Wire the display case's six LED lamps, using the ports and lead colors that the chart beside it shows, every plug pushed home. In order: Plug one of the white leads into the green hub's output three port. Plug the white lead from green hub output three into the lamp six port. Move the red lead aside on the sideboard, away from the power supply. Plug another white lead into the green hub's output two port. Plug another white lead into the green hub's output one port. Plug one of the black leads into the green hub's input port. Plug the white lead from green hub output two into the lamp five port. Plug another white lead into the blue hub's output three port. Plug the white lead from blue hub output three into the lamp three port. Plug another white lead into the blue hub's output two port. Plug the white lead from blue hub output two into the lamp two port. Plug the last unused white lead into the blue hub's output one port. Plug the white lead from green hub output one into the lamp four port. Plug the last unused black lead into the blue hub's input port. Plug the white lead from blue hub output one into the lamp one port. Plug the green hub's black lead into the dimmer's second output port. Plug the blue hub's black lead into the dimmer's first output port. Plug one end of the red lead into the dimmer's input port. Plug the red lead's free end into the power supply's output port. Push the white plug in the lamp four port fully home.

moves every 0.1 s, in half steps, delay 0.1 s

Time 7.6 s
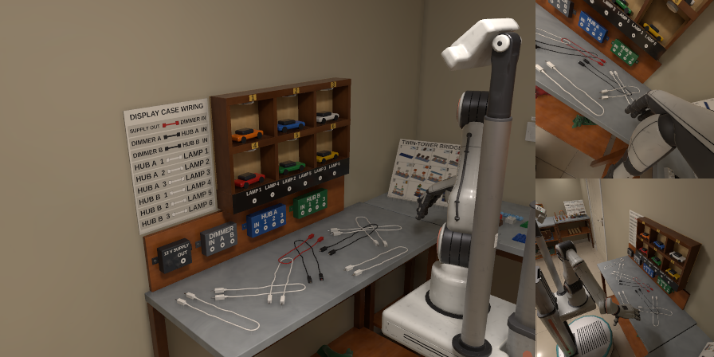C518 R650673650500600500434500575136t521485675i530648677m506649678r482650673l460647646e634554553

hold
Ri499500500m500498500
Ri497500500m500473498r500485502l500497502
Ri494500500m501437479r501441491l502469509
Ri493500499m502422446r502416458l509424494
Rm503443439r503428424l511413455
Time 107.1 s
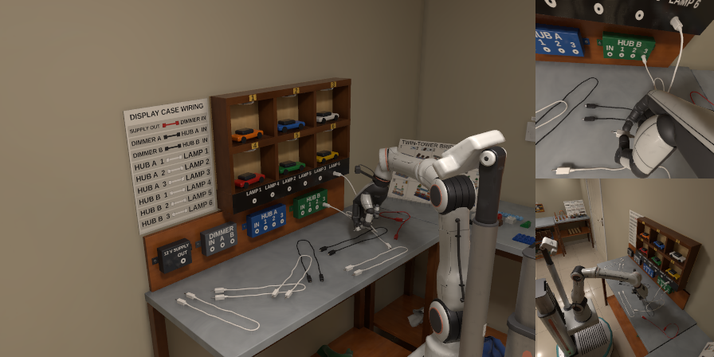C518 R578684657484590459484539591000t524552654i526580657m509564589r485561580l469560572e621611552

R485516508515532476500
R485512508517532477500
R483508508521530478500
R484508510526528479500
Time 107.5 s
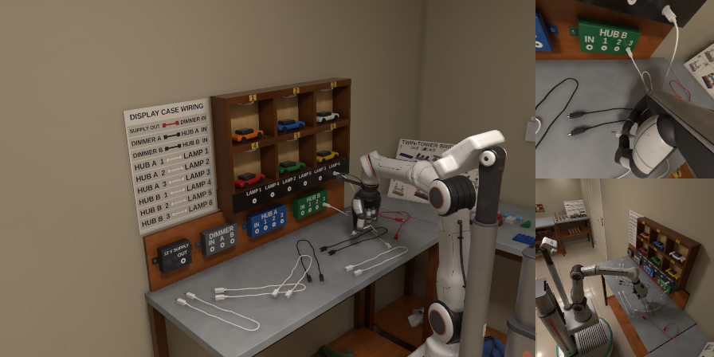C518 R575688660491596472514529595000t524552654i526580657m509564589r485561580l469560572e619610549

R483506513528526481500
R483504515529522485500
R483502516532520486500
R483500516534520487500
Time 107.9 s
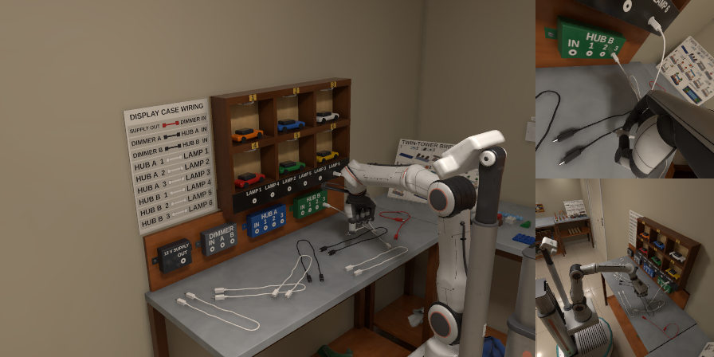C518 R572689664499600494534506594000t524552654i526580657m509564589r485561580l469560572e618610547

R482496519538518488500
R481492521541516490500
R482490525543516491500
R484488529546514493500
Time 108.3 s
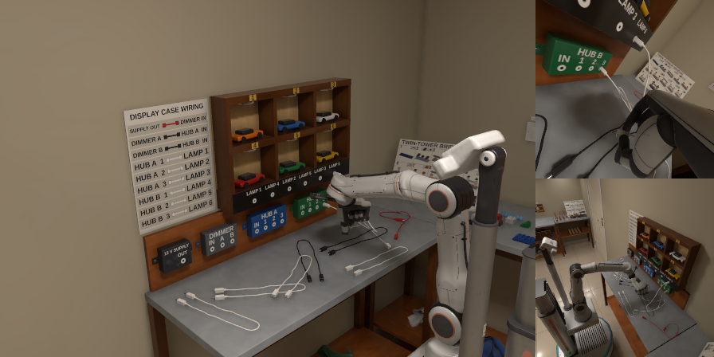C518 R568687670507597522546477586000t524552654i526580657m509564589r485561580l469560572e616610547

R485488532549512496500
R485486539549512500500
R486488551552510502500
R483492566553506505500
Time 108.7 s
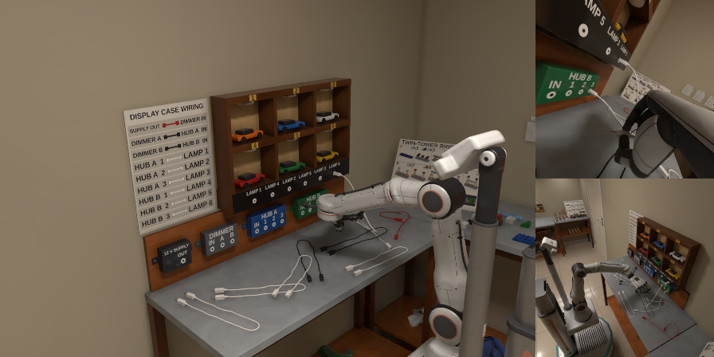C518 R565683680512583554553448567000t524552654i526580657m509564589r485561580l469560572e610612552

R478502584548504509500
R474508595539502509500
R467510584524500504500
R463506567511500501500
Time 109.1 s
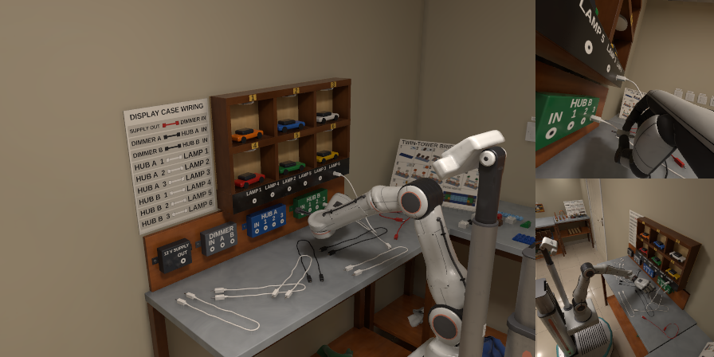C518 R559683699509563577558434547000t525552654i526580657m509564589r485561580l469560572e598619566

R466500547
R475500531
R487498515
hold
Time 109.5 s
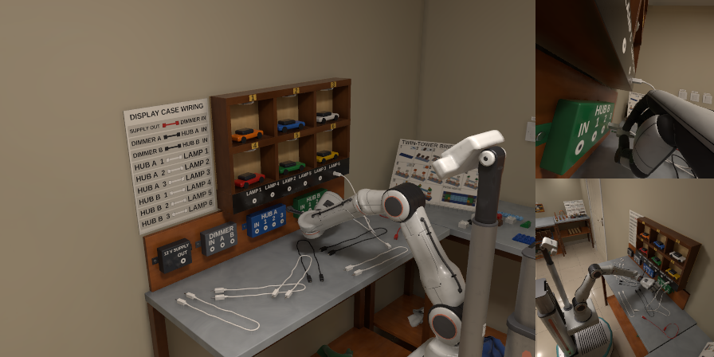C518 R551683709509561578559433546000t525552654i526580657m509564589r485561580l469560572e593623572

Rt503514494i503485492
Rt502510496i502489495m500500499r500501499l500500499
Rt502507497i501492496
hold
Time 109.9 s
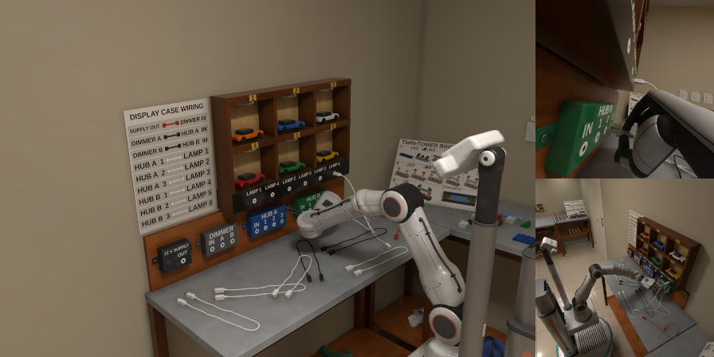C518 R551683709509561579559433546000t525552654i526580657m509564588r485561579l469560572e593623572

Rm500500501l501500500
R502500501
hold
R502498500
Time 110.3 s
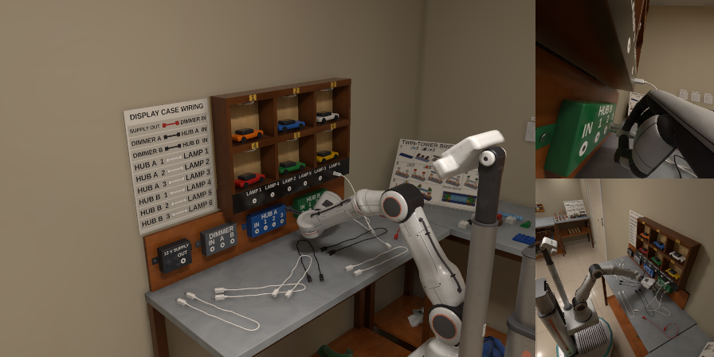C518 R551683709509561579559433546000t525551654i526580657m509564589r486562579l469560571e593624572

hold
hold
R496504501508502508500
R491508504514504515500
R491506506511504512500t502508497
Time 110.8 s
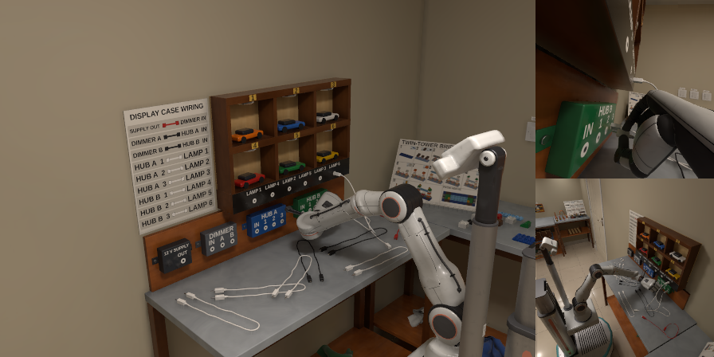C518 R550684710507558582563434541000t525551654i526580657m509564589r486562579l469560571e591625574

R495500505t502510496i502490495
R497498505t502512495i502489494
R497498505t501508497i501492496
R495498505t501507497
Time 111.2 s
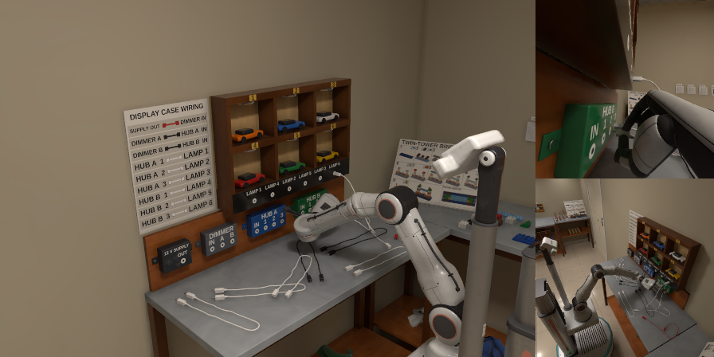C518 R549684711506556583565435539000t525552654i526580657m509564589r486562579l469560571e590626575

R497498505
R499498502
hold
hold
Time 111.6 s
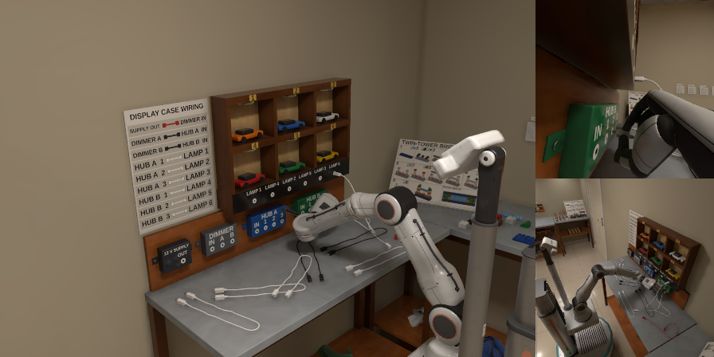C518 R548684712506556583565435539000t525551654i526580657m509564589r486562579l469560571e589627576

R499498502t502510496i502490495l501500501
R497496505t502512495i502488494
R496496507t502513494i502487493
R494494510t503515493i503485491
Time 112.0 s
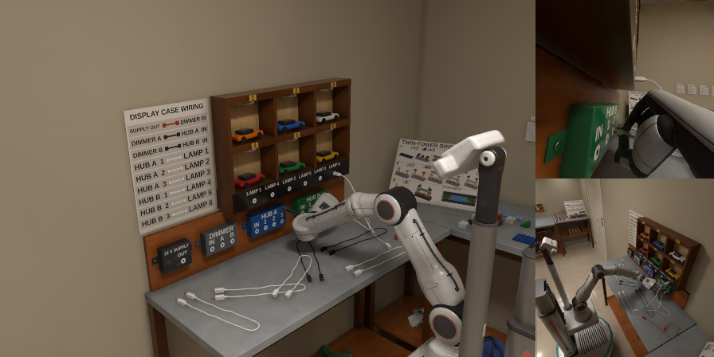C518 R548684713506556583565435539000t524552654i526580657m509564589r486562579l469560572e589627576

R494496510t503516492i503484490
R494498508
Rt504516493
hold
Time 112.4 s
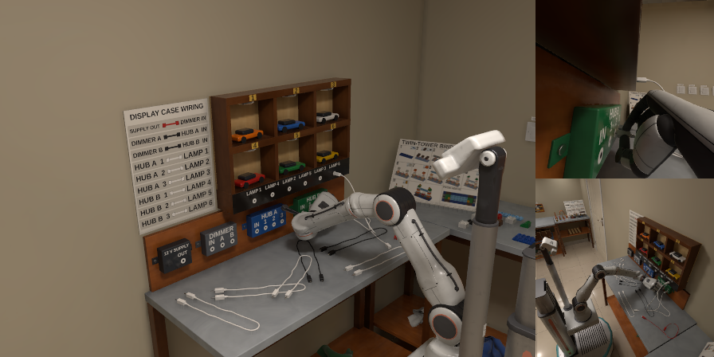C518 R547683714506556583565435539000t523552654i526581657m509564589r486562579l469560572e588628577

hold
R496498507
R492496510
R491496513
R489498513
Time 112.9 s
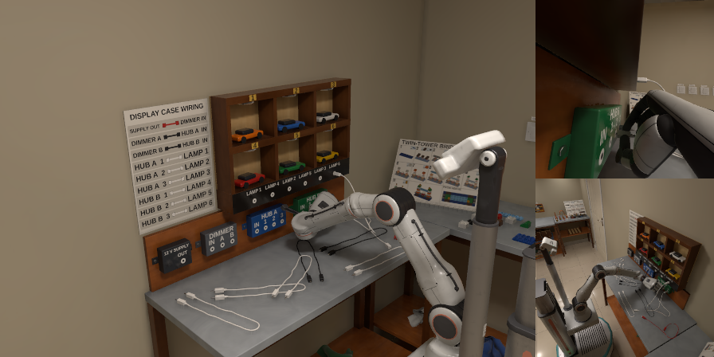C518 R546683715506556583565435539000t522552654i526581657m509564589r486562579l469560572e588628577

hold
hold
R497500503t503512495i502487493
R500500500t501504498i501495498
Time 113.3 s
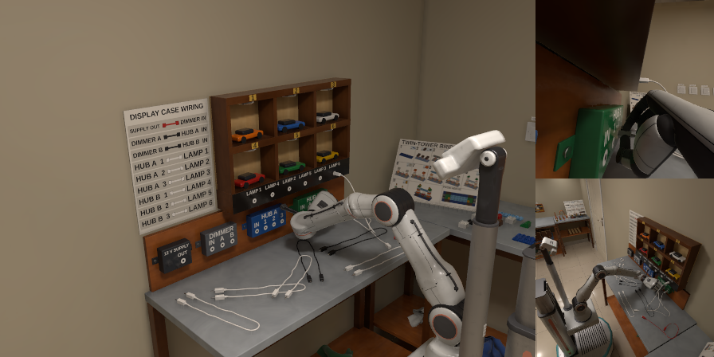C518 R546683715506556583565435539000t522552653i526581657m509564589r486562579l469560572e588629577

R500500500t500499500i500501500l500500501
Rt500498500l500500501
Rt500498500i500502500l501500500
Rt500497500i500502500l501500500
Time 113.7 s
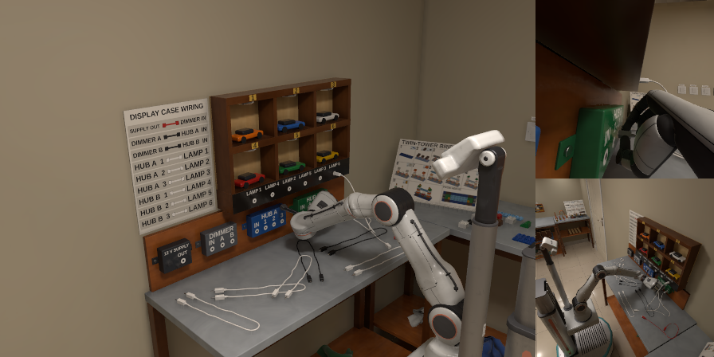C518 R546683715506556583565435540002t522550653i525583657m509564589r486562579l468560572e588629577

Rt500497500i499503500
Rt500499500
Rm500500501r500500501
Rt501500501i500501500m500499507r500499502l500500504
R503494495t502499501m500499508r500497508l501497507
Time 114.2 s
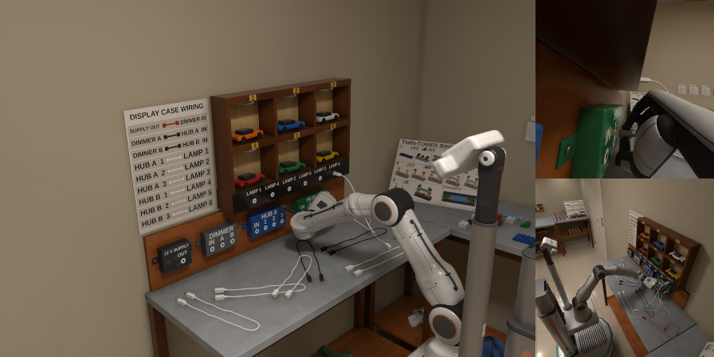C518 R546683715506556583565435539005t522548654i525586657m509564591r486561580l469560573e588629577

R510486475m500500508r500495508l501496509
R517476451498500499500m500499505r500497508l501498505
R523468426486494493500t501499500m500501505r500501505l500500502
R527466411470486487500m500500503r500501505l501500502
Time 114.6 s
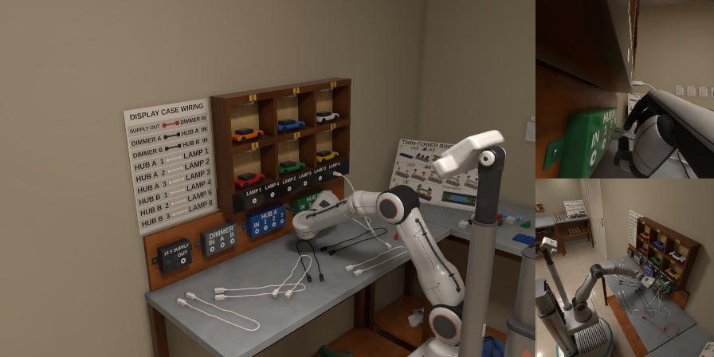C518 R549679705506559580562435543006t524547654i525587657m509563600r486557590l469557581e593622570

R529472410457484486500m500500503r500500503l501499504
R527486419448482490500m500500503
R522494431445480495500r500499501
R521496437450480498500m500500502
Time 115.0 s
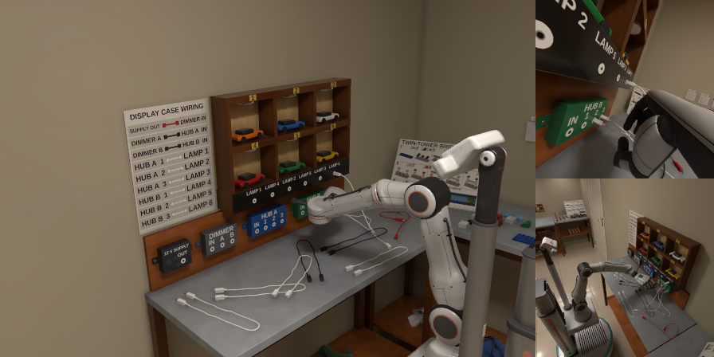C518 R555677687502582557549450571007t524547654i525587657m509563603r486557593l470556585e609612553

R519500444452478499500
R518504446455476503500m499499502
R519504450460476504500
R519506452464476505500
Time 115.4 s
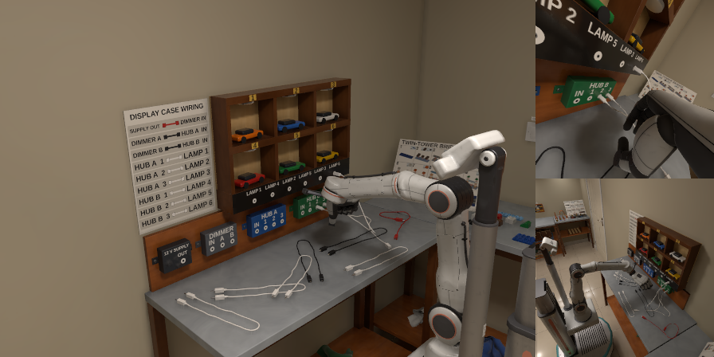C518 R558679672494597524533479592006t524547654i525587657m509562605r486557593l470555585e618610544

R518508454467474508500
R518510454469474510500
R518510456473474509500
R516512457476472510500
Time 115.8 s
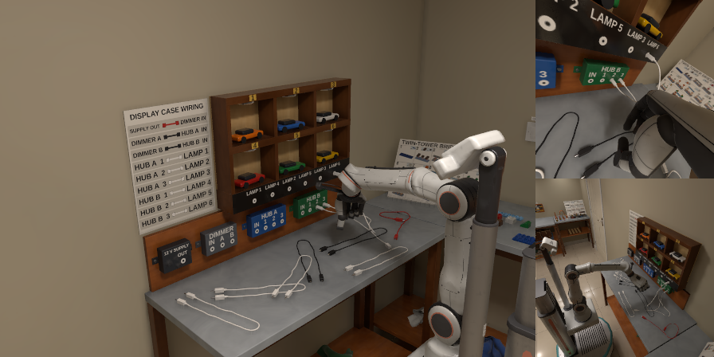C518 R561682662487599504517498599006t524547654i525587657m508562605r486557593l470555585e623609539

R516512457478472510500
R516514457480472511500
R517514459483472513500
R517516459483472515500
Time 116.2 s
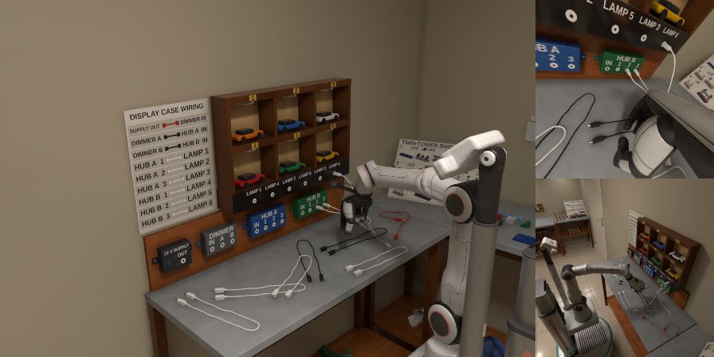C518 R564685652480597487494513599006t524547654i525587657m508562605r486557593l470555585e626609534

R515516459485472516500
R515518459490472517500
R515516459492474518500
R516518457494474518500
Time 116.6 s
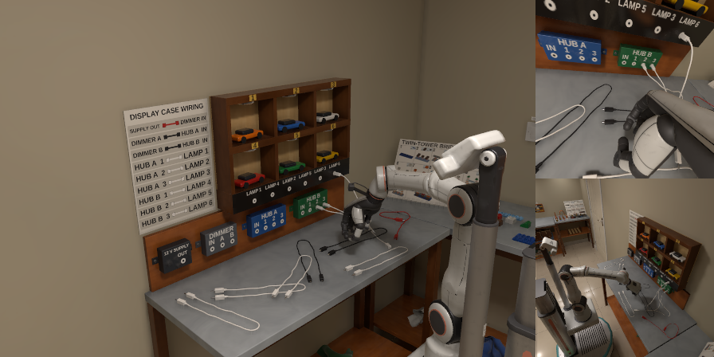C518 R566688642473593475472518594006t525547654i525587657m508562605r486557593l470555585e627610530

R515518459497474519500
R513518460499474521500
R513520460501476520500
R513520462501478522500
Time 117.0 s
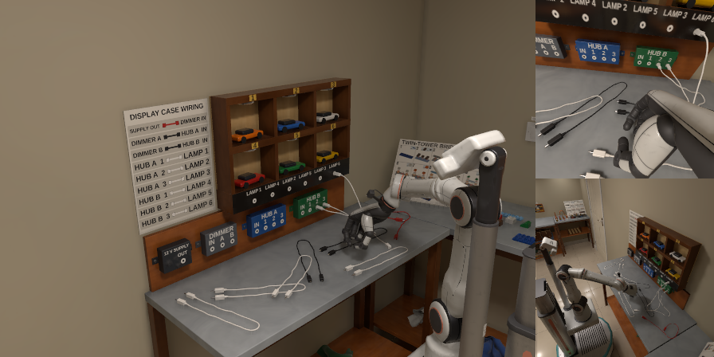C518 R569692633465589469451511587006t525547654i525587657m508562605r486557593l470555585e626610527

R512518466503482520500
R510516473504486517500
R505512480503490514500
R505508486502492508500
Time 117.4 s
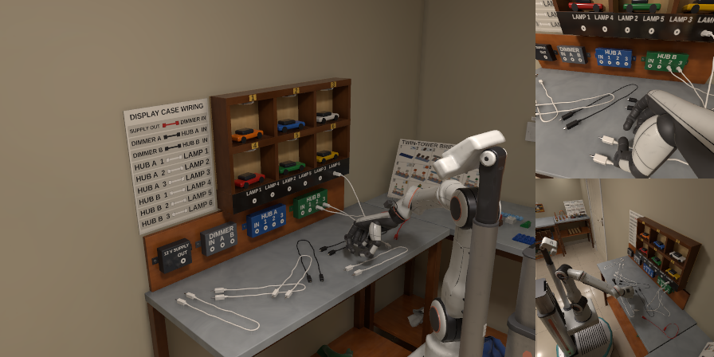C518 R570695627457585468441501581006t525547654i525587657m508562605r486557593l470555585e625610526

R502504491501496504500
hold
R502500500498500500500
hold
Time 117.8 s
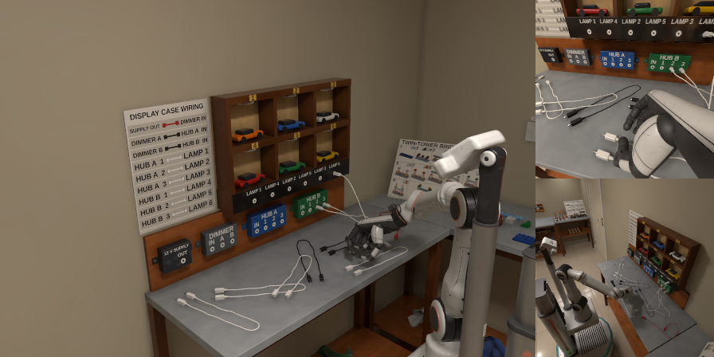C518 R570696626456584468440499580006t525547654i525587657m508562605r486557593l470555585e625610526

R498500500t500498500i500502499
R483502498t500492500i500507499
R464504497t499487501i499513500
R455506495t497484507i497515506
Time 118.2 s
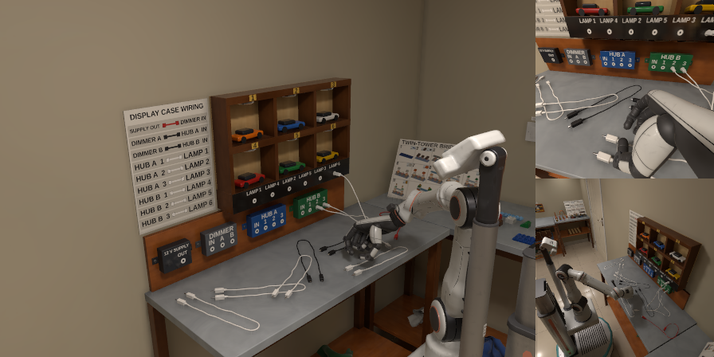C518 R567696626457584467440500580017t524540654i525593656m508562606r486557593l470555585e626610526

R456506497498500500500t495485515i496517517
R473512498t498487517i498509515
R490518500t499490512
R500516498t499496505i500502503
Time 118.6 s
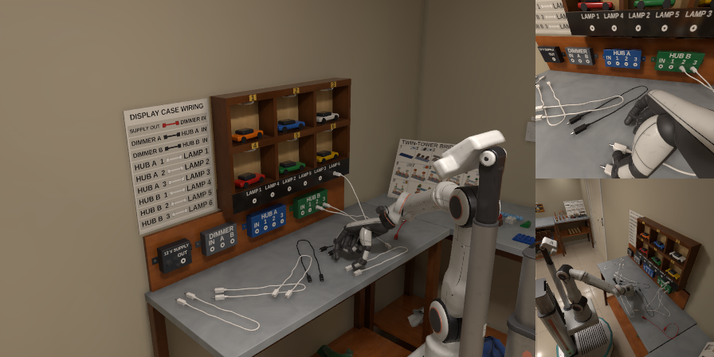C518 R560699625457584466439501579042t521522672i522609673m508562606r486557593l470555585e626610529

R502510500
R502504500t499501500
Rt500500499
Rt500502498
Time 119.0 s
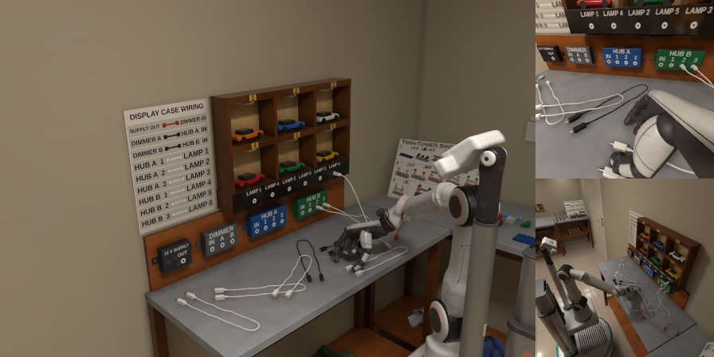C518 R560700625456583466440501580043t522522673i522611674m508562606r486557593l470555585e626610529

Rt498504497
Rt500503499i499501501
R500504500t500500501
R499504502
R497504505500500498500
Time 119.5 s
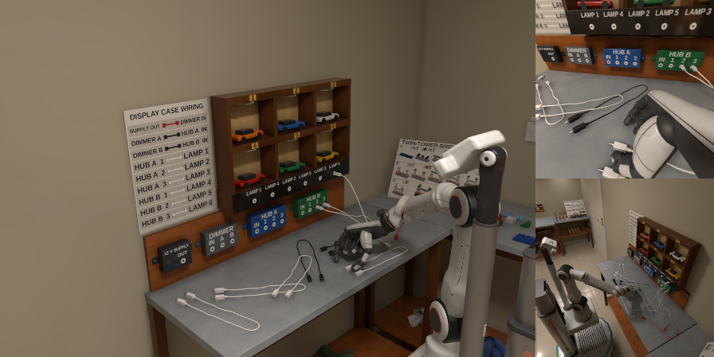C518 R560700625456583467440500580041t521524673i522609675m508562606r486557593l470555585e626610529

R495504505i499503500
R494504508i499505500
R493504512t499500500
R489502515t498501500i499506500
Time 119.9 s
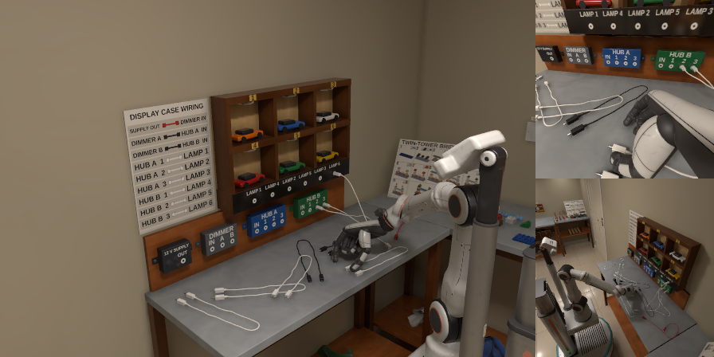C518 R559700627456584467440500580041t521523673i522609675m508562606r486557593l470556585e626609531

R487504515
R488504517t498501500i499505501
R488504517t498503499
R492504510t498504499
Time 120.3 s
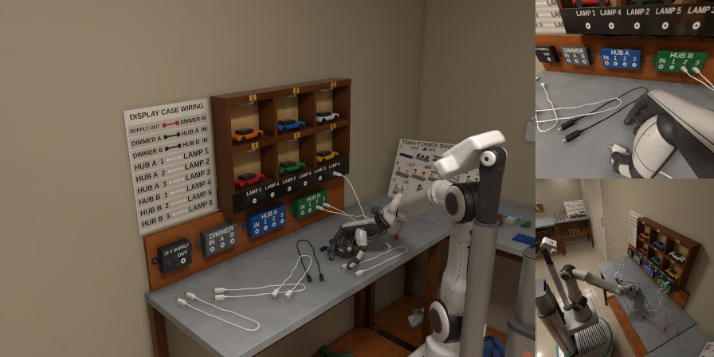C518 R556700631456584467440501580042t520523673i521611675m508562606r486557593l470555585e625609535

Rt498505498
Rt499505498
hold
Rt502500500
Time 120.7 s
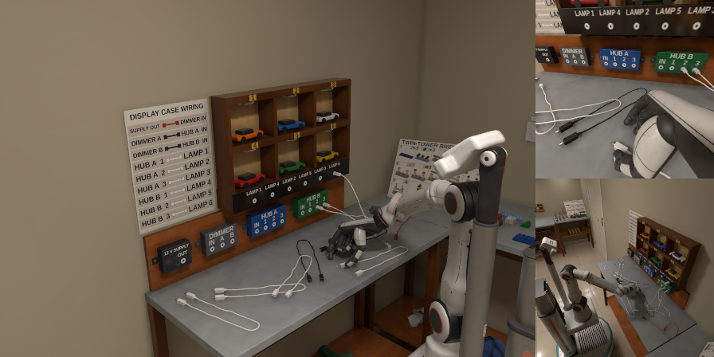C518 R556700631456584467440500580036t519529671i521611675m508562606r486557593l470556585e625609535

Rt503495502i499505500
hold
R500500500t501497499i499499494
R500486500t501504492i501492484
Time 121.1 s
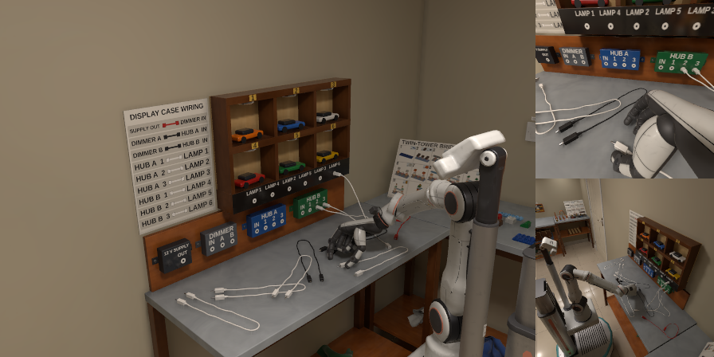C518 R556700631456584467440500580041t522525672i521612674m508562606r486557593l470556585e625609535

R502474500500502498500t502510483i502487483
R516480498500510500500t502509485i503488488
R532494494500518500500t502508490i502489496
R537500493500522500500t501506497i501490499
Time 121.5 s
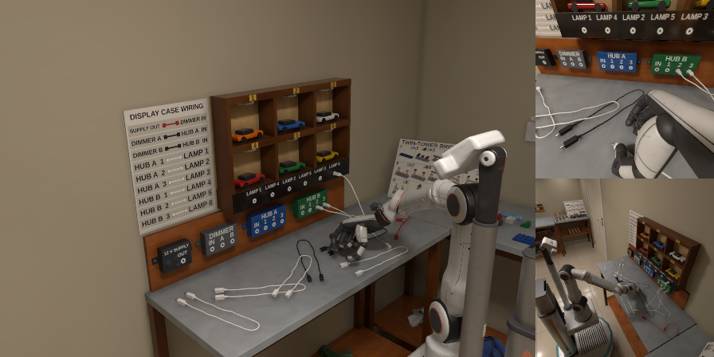C518 R559697631454584470446500584022t524536655i524596657m508562605r486557593l470556585e626610529

R538498495500522500500t501506500i501495500
R538500495500520498500t500504500i500495500
R534500496500518498500t500503500i500495500
R520500497500510498500i500495500
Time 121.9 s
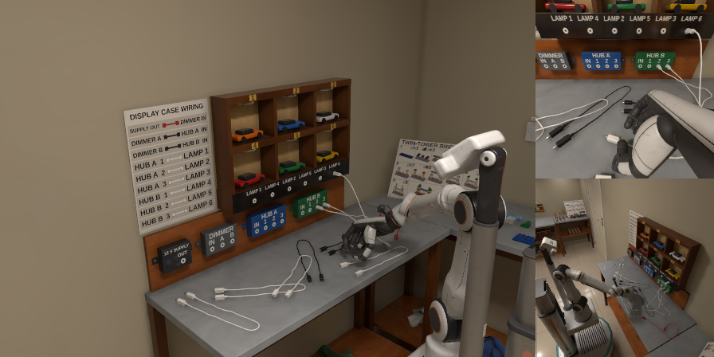C518 R567696630450584478460500592013t524542655i525590657m508562605r486557593l470556585e627611519

Rt500502500
Rt500503500
Rt500504500
Rt500500499i500497499
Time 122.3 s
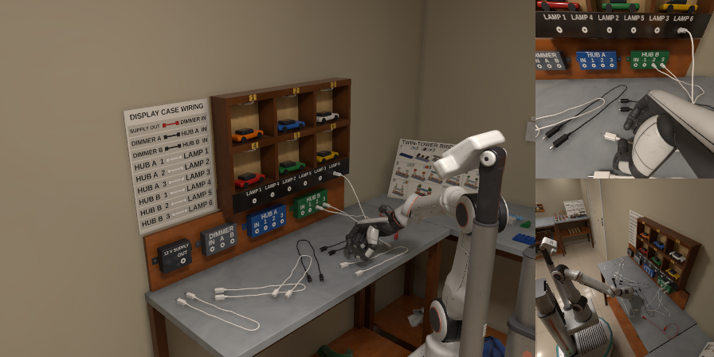C518 R567696630450584478461501592009t524545655i525588657m508562605r486557593l470556585e627611519

Rt501503498i501494497m500500497r500500498l501500498
R498500500t500500499i500498499m501500500r500500501l501500500
Rt500503500i500497499m500500499r500500499l500500499
Rt500500501i500502501m500500502r500500501l500500501
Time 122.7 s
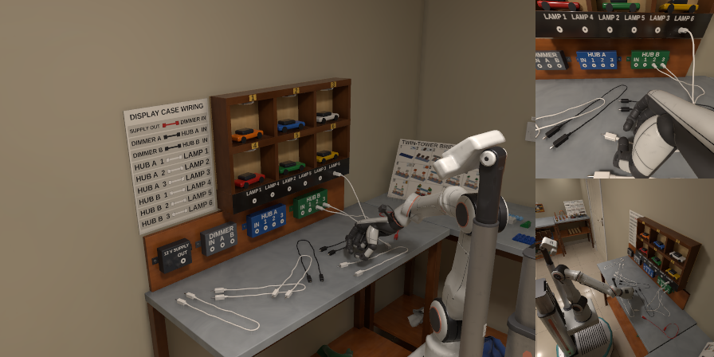C518 R567697630450584478461501592005t524547654i525584656m509561604r486557593l470555584e627611519

hold
Rt500500501r500500501
hold
R493506498
R480516493500498500500
R470524489500494500500
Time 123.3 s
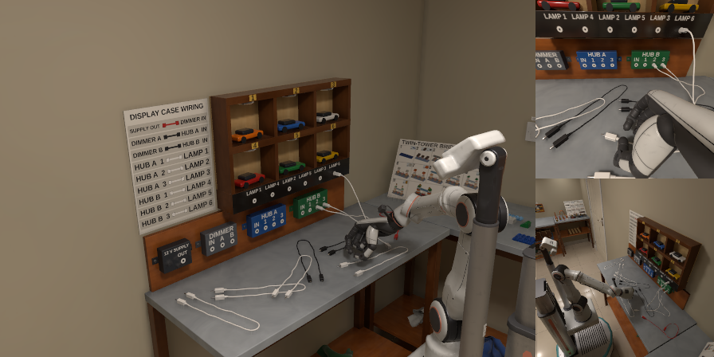C518 R566697630450584478461501592006t525547655i526586656m509561605r486557594l470555585e627611519

R470526487502494500500
R477526489500496500500
R486522493
R493518498
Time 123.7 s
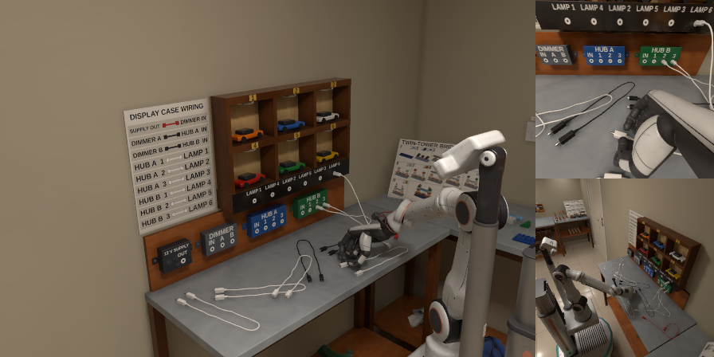C518 R560703627452584476457501590006t525547655i526586656m509562605r486557594l470555585e627610522

R498512499
R500506500
hold
hold
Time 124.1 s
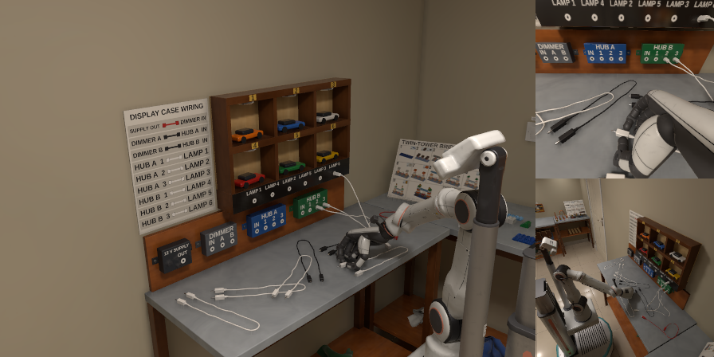C518 R560705627451584476457501590005t525547654i526586656m509561605r486557594l470555585e627610523

Rt499503500i499498500
Rt499505500i500496500
R500502500
R501502498500500500500i500496501
Rt500498500i500501500
Rt500502498i500497498m500500499r500500499l500500499
